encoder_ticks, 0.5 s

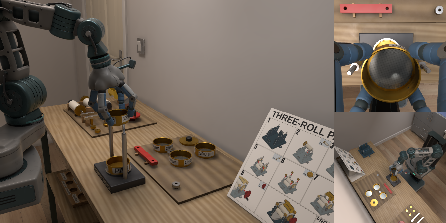R joints -52 90 -19 128 -11 57 106, 412 -13 227, 23 -5 -97, -69 -71 -12, 75, tips 0 -45 157, 47 0 157, 0 49 157, -47 0 157. Torso joints 592. Base. Camera 77 -904 562, 48 82 -33, 87 -50 1
1451,3074,1837,3508,1928,2700,3259,75,0,-45,157,47,0,157,0,49,157,-47,0,157,592,0,0,2048

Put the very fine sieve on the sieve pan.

1489,3046,1990,3638,1949,2473,3209,60,0,-30,153,23,0,151,0,24,151,-23,0,151,593,0,0,2048
